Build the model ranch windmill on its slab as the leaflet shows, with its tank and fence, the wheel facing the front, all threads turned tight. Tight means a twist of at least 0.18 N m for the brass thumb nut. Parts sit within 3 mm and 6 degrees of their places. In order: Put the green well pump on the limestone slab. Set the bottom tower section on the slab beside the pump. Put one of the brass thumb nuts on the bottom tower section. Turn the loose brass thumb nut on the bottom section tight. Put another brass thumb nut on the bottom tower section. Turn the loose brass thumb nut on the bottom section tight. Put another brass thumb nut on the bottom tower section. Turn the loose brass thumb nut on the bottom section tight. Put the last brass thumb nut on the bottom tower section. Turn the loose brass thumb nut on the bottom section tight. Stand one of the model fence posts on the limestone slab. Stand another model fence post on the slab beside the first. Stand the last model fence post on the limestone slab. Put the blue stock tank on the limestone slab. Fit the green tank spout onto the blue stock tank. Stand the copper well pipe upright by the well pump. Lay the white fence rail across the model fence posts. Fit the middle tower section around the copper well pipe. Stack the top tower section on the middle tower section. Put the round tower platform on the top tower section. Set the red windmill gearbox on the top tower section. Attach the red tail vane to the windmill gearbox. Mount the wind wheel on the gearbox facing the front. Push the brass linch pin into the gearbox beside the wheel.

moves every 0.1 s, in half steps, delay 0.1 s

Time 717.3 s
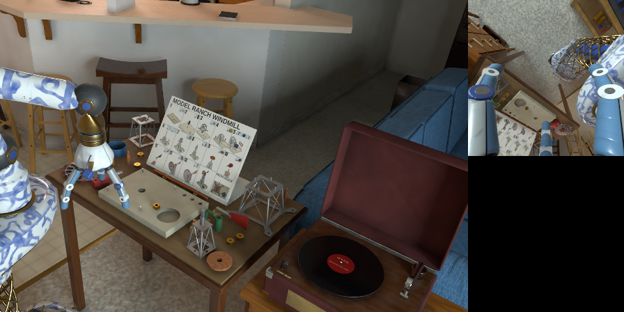C531 R431669475500600501408500540142t500418647i571541647m429541647e350599471

hold
B500498500
B499494500
B499489500
B498483500
B498477500
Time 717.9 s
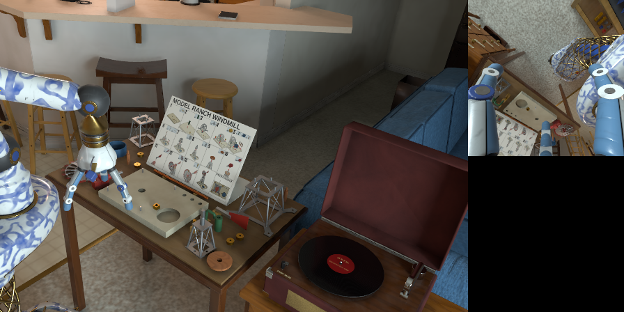C531 R434669473500600501408500540142t500418647i571541647m429541647e354599469

B497471500
B496467500
B496463500
B496459500
B496456500
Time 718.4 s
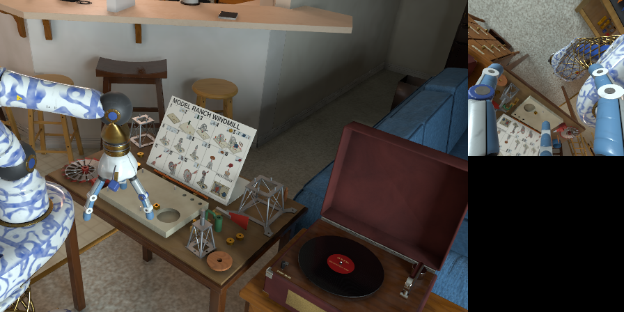C531 R451669463500600501408500540142t500418647i571541647m429541647e370599460

B495454500
B495452500
B495452500
B495452500
B495452500
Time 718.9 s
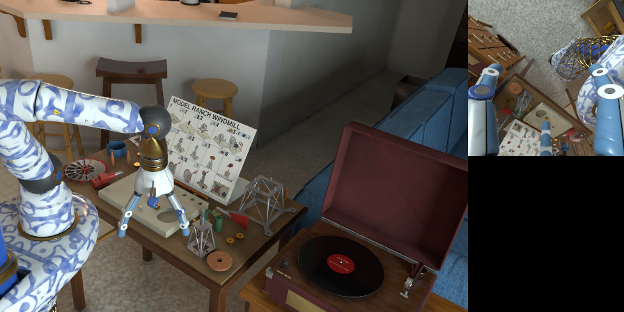C531 R473669451500600501408500540142t500418647i571541647m429541647e392599447

B495454500
B496456500
B496460500
B496462500
B497467500
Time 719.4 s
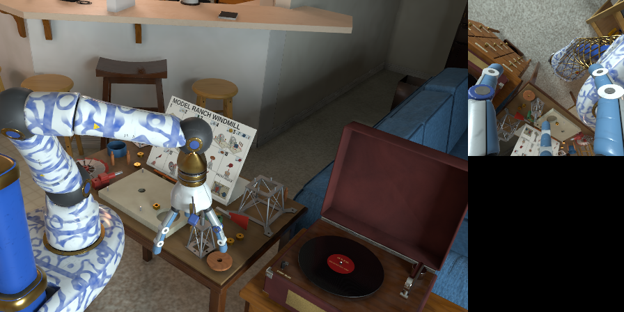C531 R493670440500600501408500540142t500418647i571541647m429541647e412599436

B497471500
B497477500
B498483500
B499489500
B500494500
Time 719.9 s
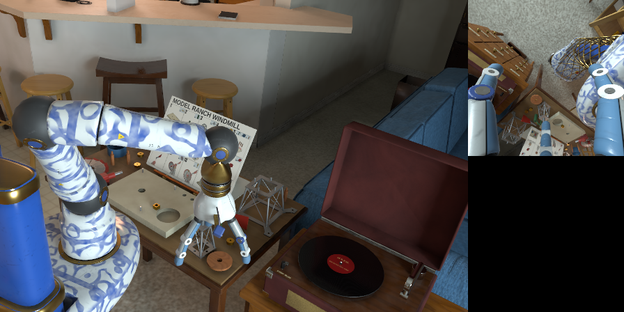C531 R503670434500600501408500540142t500418647i571541647m429541647e423599431

hold
hold
R493506516500514500500t500501500i499500500m501500500
R487512532500530500500t500507500i494497500m506497500
R481518549500546500500t500512500i490494500m510494500
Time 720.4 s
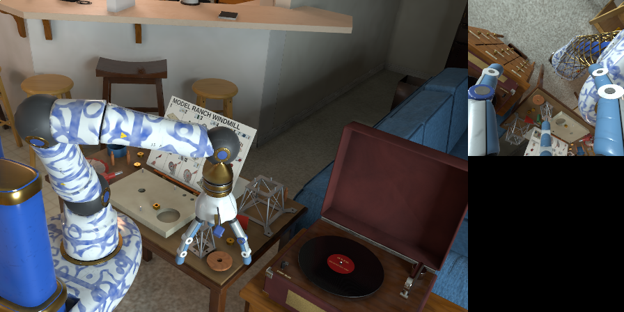C531 R503671438500600501413500549142t500420647i569540647m431540647e422597434

R479522560500556500500t500511500i490494500m509494500
R479524569500564500500t500509499i491495499m509495499
R481526575500568500500t500506500i491495500m509495500
R485526575503570501500t500505500i491494500m510495500
R487524574503570501500t500505500i490494500m510494500
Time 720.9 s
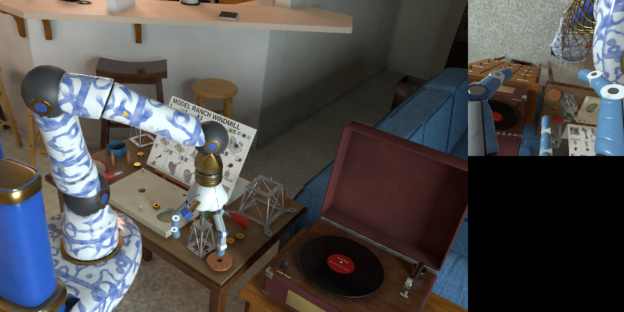C531 R498677456500600500456500590111t500435647i554531647m446531647e421589451

R490524572502572499500t500507500i490494500m510494500
R491524574502570499500t500508500i490495500m510494500
R493522572503570501500t500508500i490494500m510494500
R495520571503570501500t500508500i490494500m510494500
R495520569502570499500t500508500i490494500m510494500
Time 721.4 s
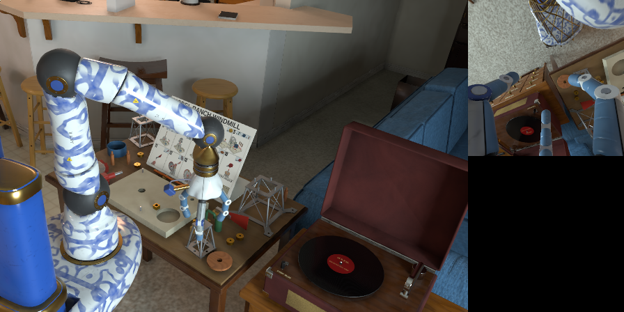C531 R496683476500600500520500598081t500446647i539523647m461523647e424586464

R496518566502570499500t500509500i489494500m511494500
R498518565502572499500t500510500i489494500m511494500
R498518565502572499500t500512500i490494500m510494500
R497516563502570499500t500512500i495497500m505497500
R497516563502570499500t500512500i496498500m504498500
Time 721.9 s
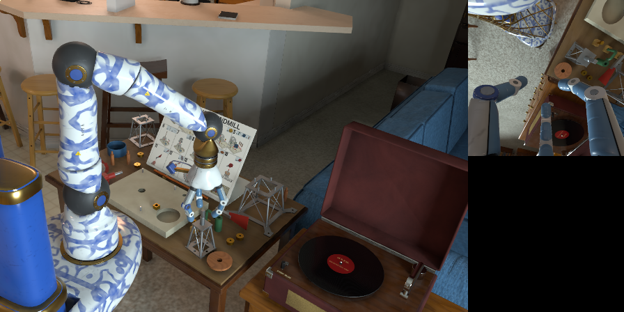C531 R496688493501600500577500564049t500462647i525515647m475515647e428585473

R497516560503570501500t500506500
R499518559502570499500t500506498i489494496m511494496
R498518558502572499500t500502500i499499500m501499500
R498516558502570499500t500504499i497498499m503498499
R500518557502570499500t500511497i490494495m510494495
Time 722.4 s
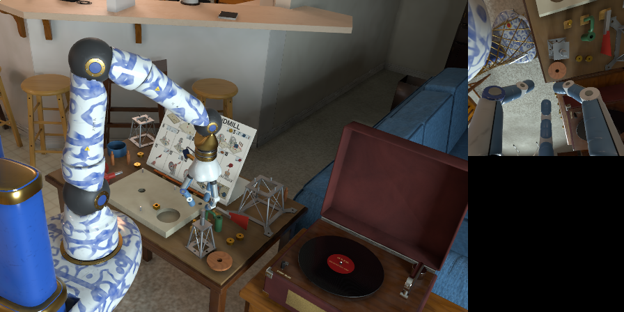C531 R495693509501600500600499504035t500470646i520512646m480512646e433586483

R500520554502572499500t500503501i503502501m497502501
R500520554502572499500t500500501
R500520554500570500500
R501524556500570500500
R504528556502570499500
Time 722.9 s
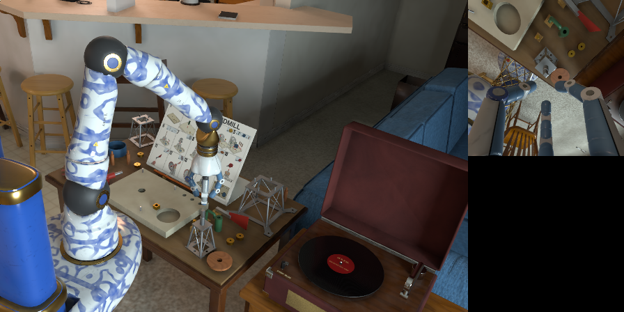C531 R496699524500600499581499441037t500473646i523513647m478513647e438589495

R508534554502570499500
R511538556502572499500
R517548558502570499500
R524558558502568499500
R533572553502560499500
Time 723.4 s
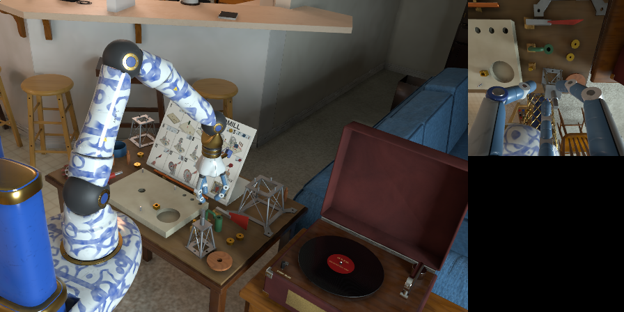C531 R500711540500600499528500404038t500473646i523513647m477514647e444597515

R536582543502546499500
R535580526502528499500
R530570510502512499500
R519554500
R508540497
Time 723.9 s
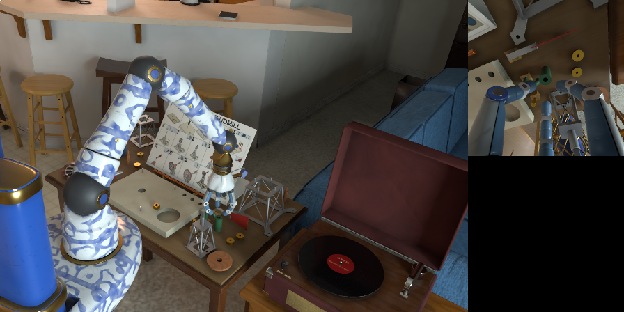C531 R508730546499600499504499400038t500473646i523513647m477514647e454611529

R503520498
hold
hold
hold
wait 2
R500516504501500497500
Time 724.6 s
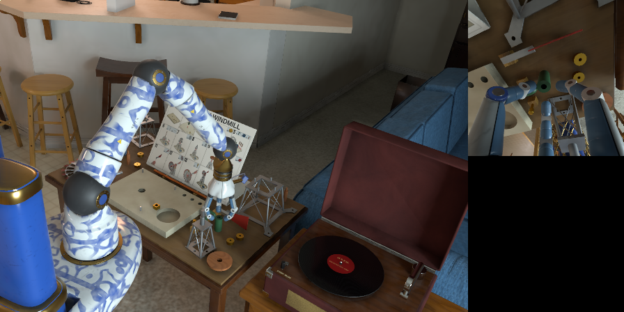C531 R508733546500600500505500400038t500473646i523513647m477514647e456612529

R501530509
R501530506
R501524502
R500514500
hold
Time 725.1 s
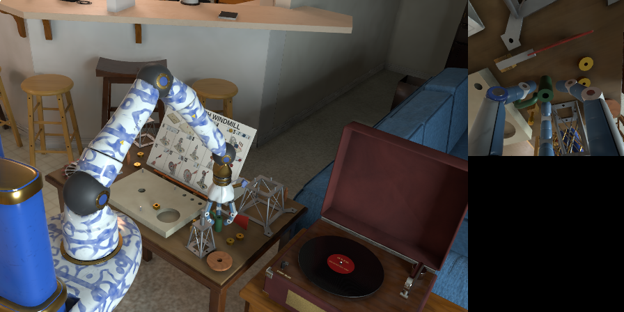C531 R509739547501600500505500400038t500473646i523513647m477514647e458616532

hold
hold
Rt500504500i495497500m504497500
hold
Rt500504500m505497500
Rt500504500i495497500m505497500
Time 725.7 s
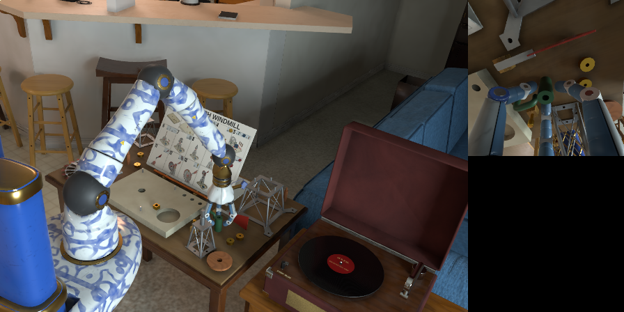C531 R509739547501600500505500400030t500477646i519511647m480511647e458616532

Rt500504500i495497500m505497500
Rt500504500i495497500m505497500
Rt500499500i499499499m505497499
Rt500503498i495497497m505497497
Rt500508496i489493494m511494494
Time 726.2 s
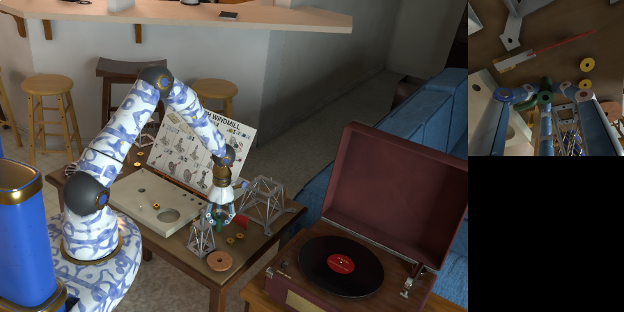C531 R509739547501600500505500400023t500479647i517509647m484509647e458615532

Rt500510496i487493494m511494494
hold
Rm511494494
hold
hold
R503480501
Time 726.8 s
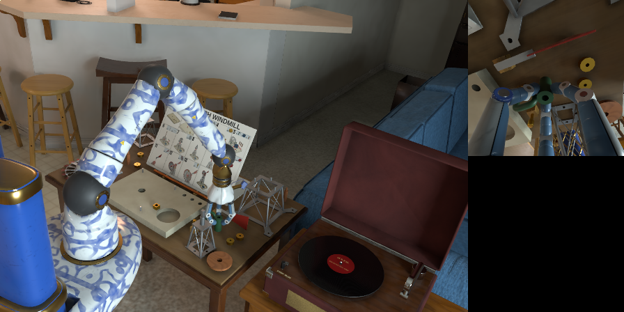C531 R509739547501600500505500400020t500480646i515508647m485508646e458616532

R507464500500498500500
R515460498
R524460497500498500500i487494494m512493494
R525450499500496500500t500510496i485493493m513492493
R518438506500490500500t500512495i484492491m515491491
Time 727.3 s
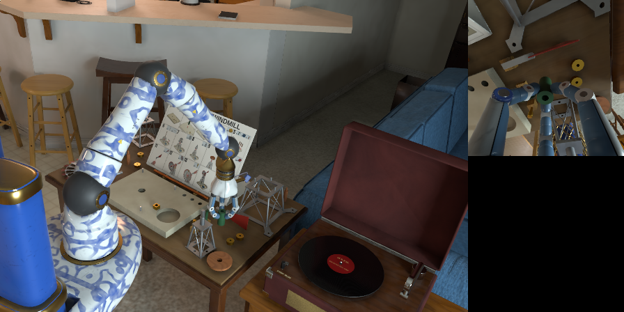C531 R513730547501600500506500400020t500480646i515508647m485508646e456611528

R494440518500486500500i483492491m516491491
R471448530500480500500i484492491
R444462542500476500500
R423474550498474501500
R411486553498474501500
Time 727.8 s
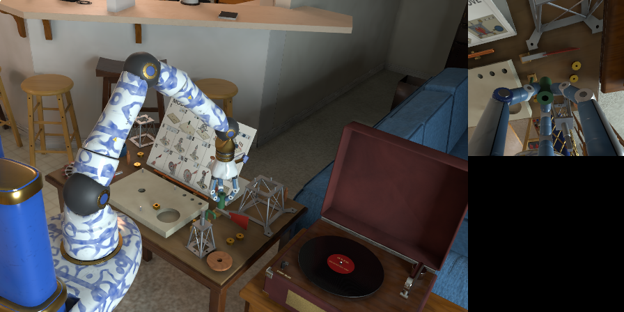C531 R508717553502600501521501402020t500481646i515508646m485508646e449605525

R408492552500476500500
R407496551500478500500
R407496551500478500500
R406500549499478503500t500510496i486494493m514492493
R405500547499478503500t500508497i489495494m511494494
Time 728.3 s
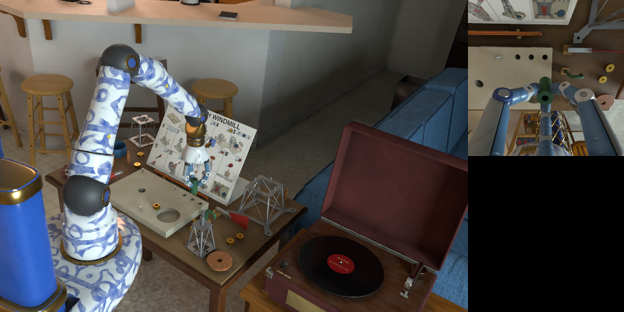C531 R481715569502600501544500410020t500481646i515508646m485508646e433601525

R406502546500476500500
R405504545500476500500t500509496i488494494m512493493
R404508543501476502500t500510495i486493493m514492492
R404514543501476502500t500512495i485493492m516491491
R409524540500474500500i484492492
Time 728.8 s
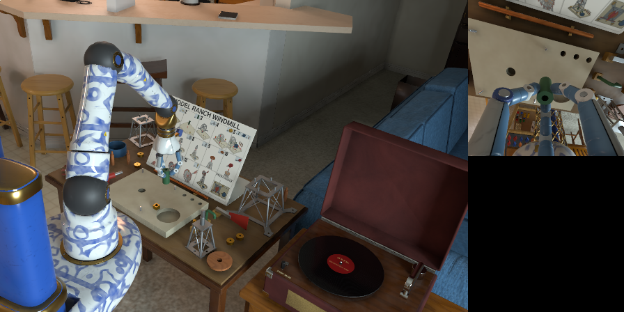C531 R458716581501600501561500421020t500481646i515508646m485508646e425602527

R415534534500472500500t500510496i486493493m514492492
R433544525501474502500t500508497i489495495m512494494
R453552515501478502500t500509496i487494494m513493493
R475548509501486502500t500511495i486493492m515492492
R490536504t500512495i484492491m516491491
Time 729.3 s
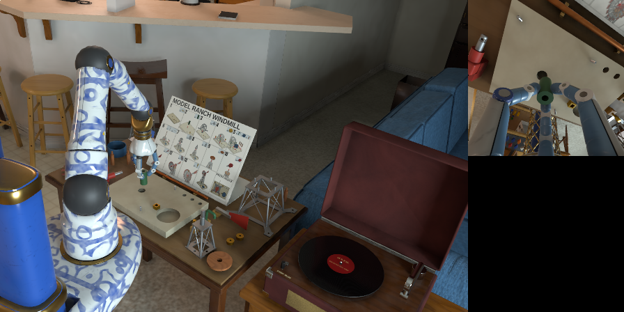C531 R437728589501600500579499438020t500481646i515508647m485508646e418609535

R499518498
R501506497500500500500t500510495i486493493m514492492
Rt500508497i489495495m512493494
hold
hold
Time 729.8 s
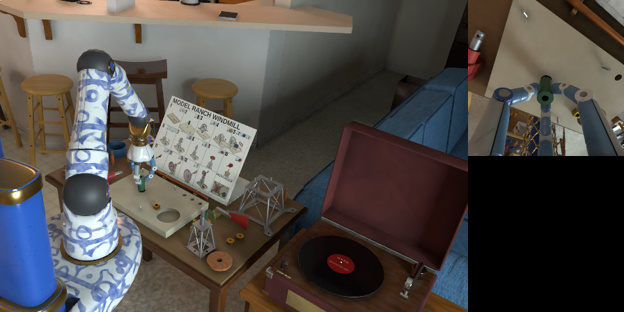C531 R436732589501600501580500439020t500481646i515508646m485508646e418610537

Rt500508496
hold
hold
R503500501498500501500
R504502502493500504500
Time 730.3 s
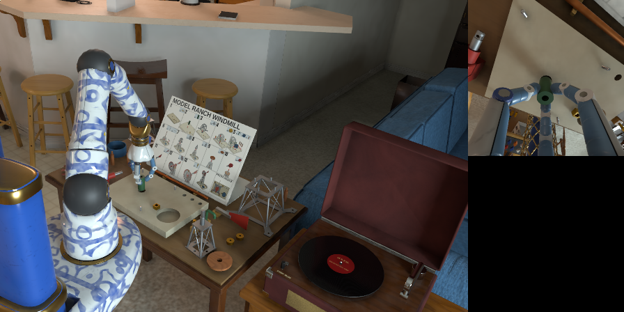C531 R436732589501600501579500439020t500481646i515508646m485508646e418611537

R503504505489500505500
R501506506488500503500
R502504503491500501500
R501504502
hold
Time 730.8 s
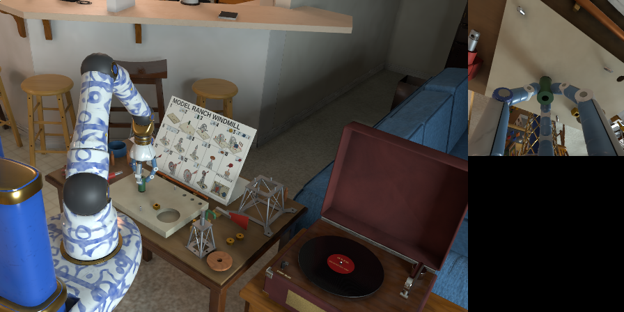C531 R437733590498600492580497439020t500481646i515508646m485508646e419614541

R499500503503500501500
R501500502504500500500
R502500499507500500500
R500502496509500499500
R499502494511500498500
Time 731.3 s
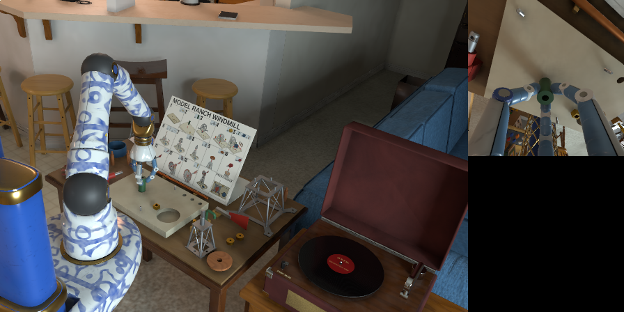C531 R437733591498600496579499439020t500481646i515509647m485508646e419613539

R499504494511500498500
R500506496
R501508497504500500500
R500508500
R500506500
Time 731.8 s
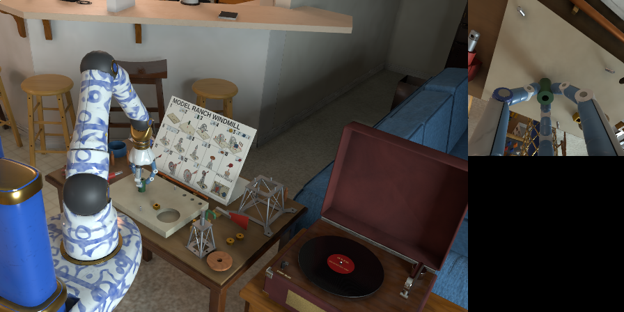C531 R437735590500600503579502439020t500481646i515509647m485508646e420612538

R500508500
R500506500
R500502500
hold
hold
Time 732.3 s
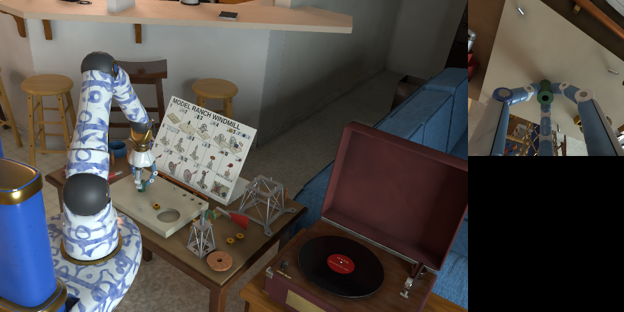C531 R437736589500600503580502439021t500480646i515509647m484509647e420612539

Rt500504498i494497497m506497497
Rt500501500i499500500m501500500
Rt500499500i501501500m499500500
Rt500498500i501501500m499501500
Rt500498500i502501500m498501500
Rt500497500i502501500m498501500
Rt500492500i509505500m491505500
Rt500486500i513507499m488507499
Rt500482501i516509500m484510500
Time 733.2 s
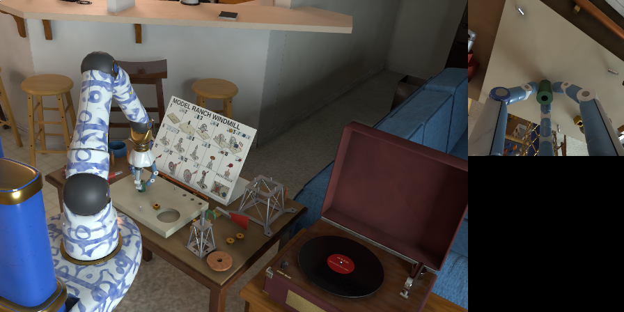C531 R437736590500600503580502439034t500474646i521512647m479512647e420612539

Rt500481500i517510500m484510500
Rt500481500i517510500m483510500
Rt500482500i517510500m483510500
Rt500482500i517510500m483510500
Rt500482500i517510500m483510500
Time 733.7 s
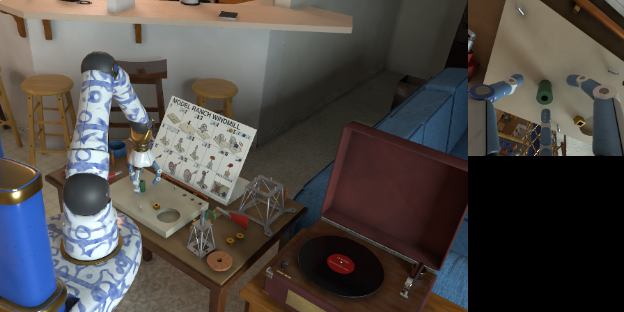C531 R437736590500600503580502439090t500445647i545526647m455526647e420612539

Rt500486500i514508500m486508500
hold
hold
hold
hold
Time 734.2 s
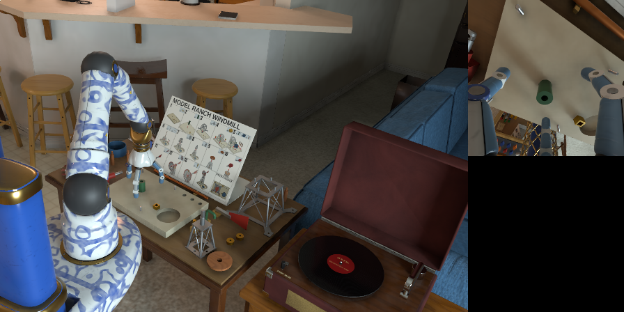C531 R437736590500600503580502439126t500429647i561535647m439535647e420612539

hold
hold
hold
R500486500
R502464499
R510446496
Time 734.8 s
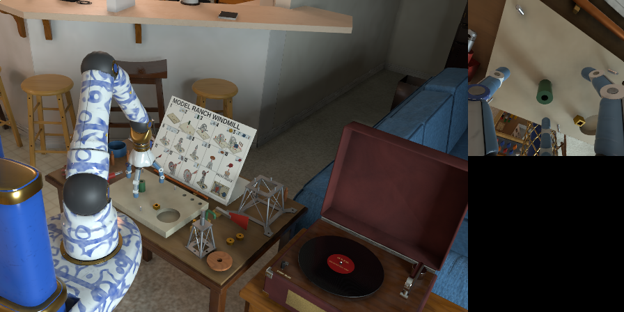C531 R437735590500600503580502439126t500428647i561535647m439535647e420612538

R523440495
R547444492
R574454490498498501500
R591462488
R601468489
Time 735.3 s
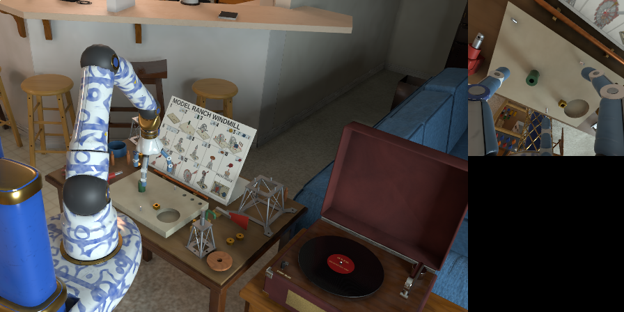C531 R449720587499600503580502440126t500428647i561535647m438535647e426604530

R604474490499500498500
R605476491
R602476491
R605474491499498498500
R603474492
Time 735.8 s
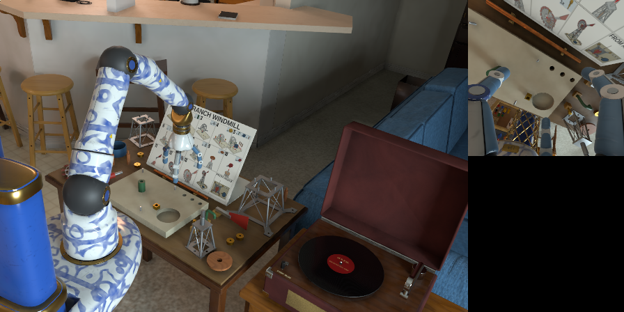C531 R477713584500600502580501440126t500428647i561535647m438535647e438605530

R603474492
R603476492
R605478491
R605480491
R605482491
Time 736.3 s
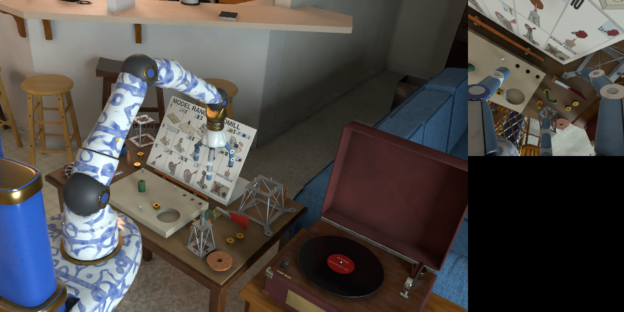C531 R506706581500600501581501441126t500428647i561535647m438535647e452612531

R605486491
R606492489501498497500
R605500487
R603508488
R592518490
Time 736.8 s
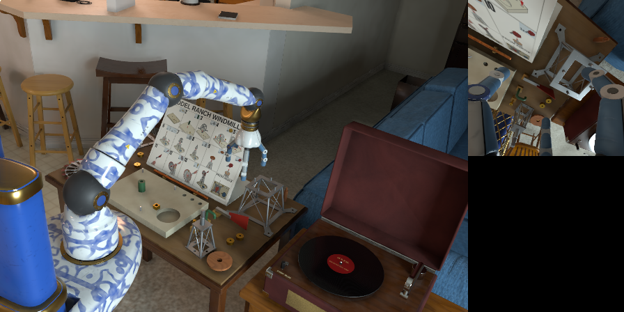C531 R534704578501600501581500442126t500428647i561535647m438535647e471626532

R572530491
R545534493
R522536498
R507528500
hold
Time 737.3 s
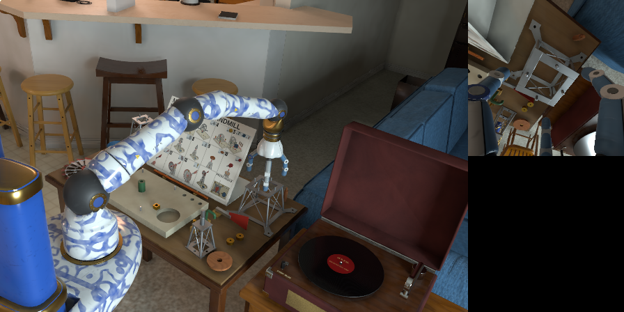C531 R548712576501600501581500442126t500428647i561535647m438535647e480638531

hold
hold
hold
hold
R498518501
R498534501
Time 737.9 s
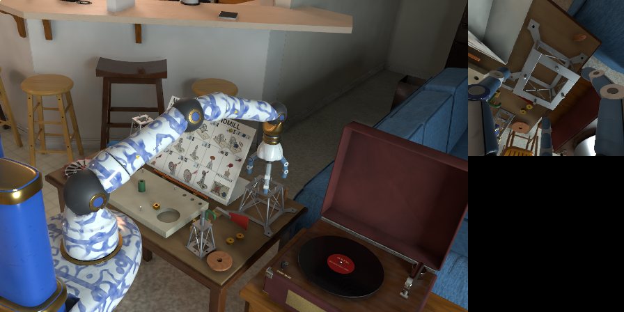C531 R548713576502600501581499442126t500428647i561535647m438535647e480638531

R498536501
R499528498
R499516498
hold
hold
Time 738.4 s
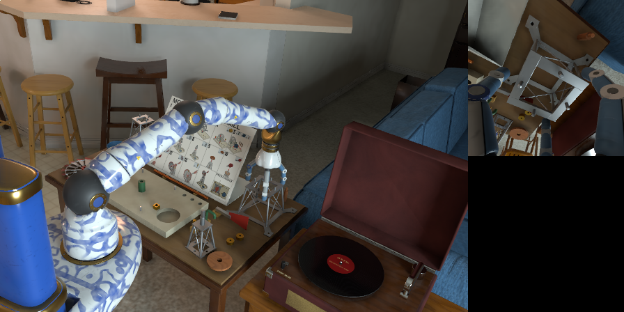C531 R548720576501600501581499442126t500428647i561535647m438535647e480640532

hold
Rt500506499i497498499m503498499
hold
Rt500505500i497498500m503498500
Rt500502500i496498500m504498500
Ri495498500m505497500
Rt500502500i496498500m504498500
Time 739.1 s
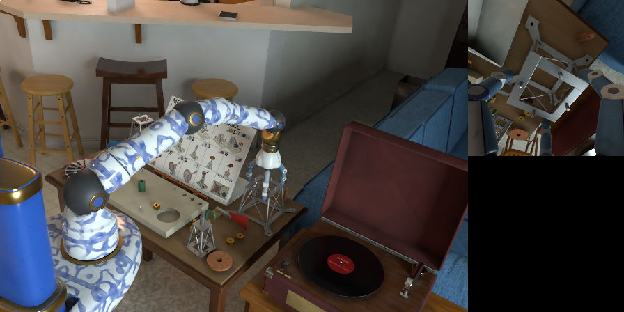C531 R548720576502600501581499442115t500435647i557533647m443533647e480640532

Rt500503500i500501500m500501500
Rt500503500
Rt500503500i500501500m500501500
Rt500503500
hold
Rt500502500
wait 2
Rt500501500
Rt500497500i499499500m501499500
Rt500500501i494496501m506496501
Rt500506500i487492501m513492501
Rt500513500i480489501m520489501
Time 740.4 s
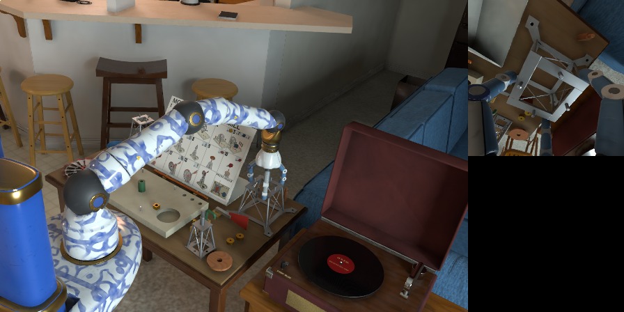C531 R548720576502600501581499442111t500440647i557532647m444532647e480640532

Rt500512500
Ri480491500m519491500
hold
Rm520492500
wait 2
R500476500498502501500
R500450500498504501500
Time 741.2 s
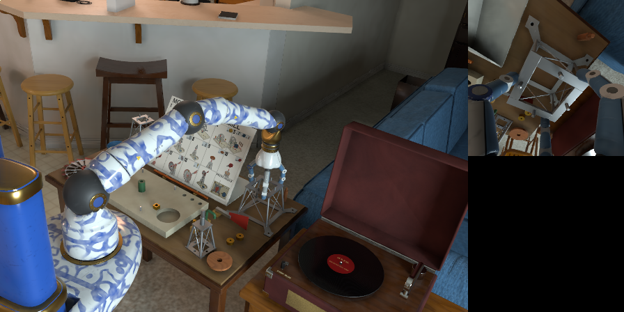C531 R547720576501600501581500442105t500444647i555530647m445530647e480640532

R495430489500508500500
R486418478500514500500
R474414462500516500500i480493500
R466418448500514500500
R455422439500512500500
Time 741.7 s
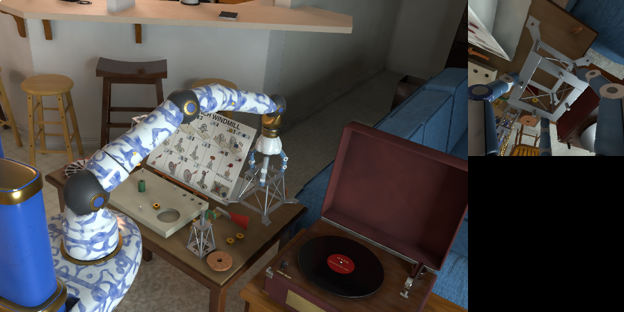C531 R544701570501600501575500433105t500444647i555530647m445530647e473623527

R444428440498512501500
R430438452498510501500i479493500m521493500
R416450467498508501500
R405464488
R398478509498502501500
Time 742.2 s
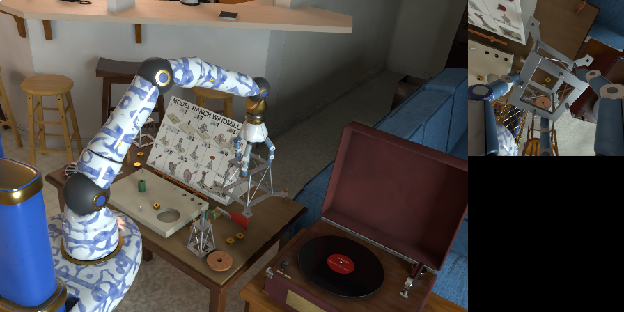C531 R525685558502600502568500427105t500444647i555530647m445530647e454602517

R394490523
R397496531
R399502534499498503500
R401506538499496503500i479494500m521494500
R401508538498496501500
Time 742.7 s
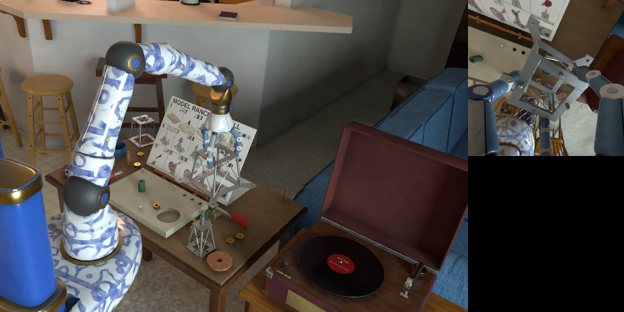C531 R498684565501600502568500427105t500444647i555530647m445530647e439595513

R401510538498496501500
R399512539501496502500
R403514537501494502500
R403516537
R402518535500494500500
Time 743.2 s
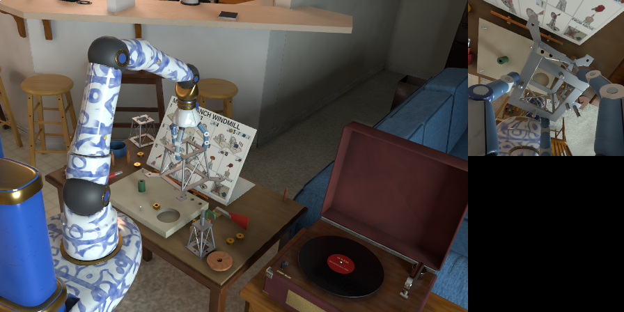C531 R472688576501600501571500430105t500445647i555530647m445530647e431594513

R402522535500492500500
R405526533501492502500t500507499m522495500
R408534531501492502500
R414540528501490502500
R430546520500490500500i479495500
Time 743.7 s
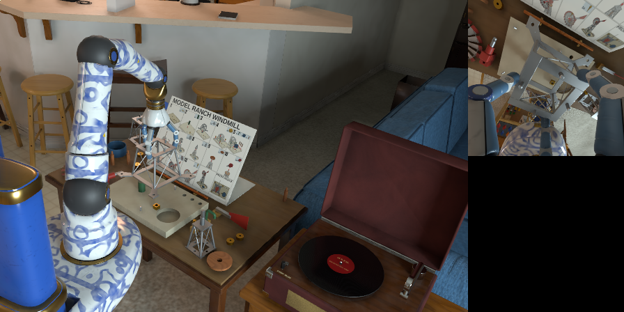C531 R446696586501600501576500435105t500445647i555530647m445531647e423596518

R452548513500490500500m521494500
R474542507t500506500
R489532502501498502500i478495500
R497518499
Rm521495500
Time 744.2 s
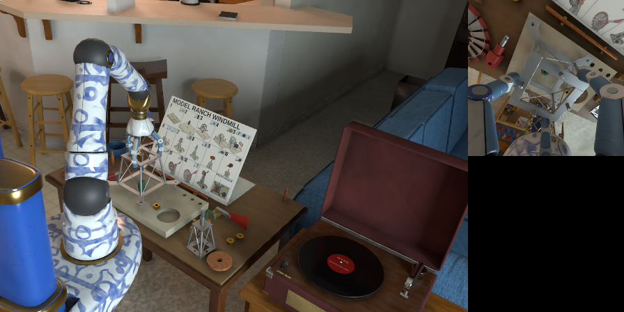C531 R437707589501600501580500439105t500445647i555531647m445531647e421599523

hold
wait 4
R500500500
R498504501500498500500
R497504499
R499504498i478495500m522495500
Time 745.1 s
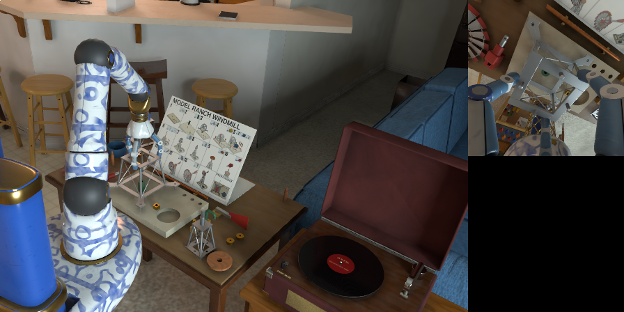C531 R436709589500600501580501440105t500445647i555531647m445531647e421600524

R500502500t500505500
R500502500
R500502500
R500502500
R500504500
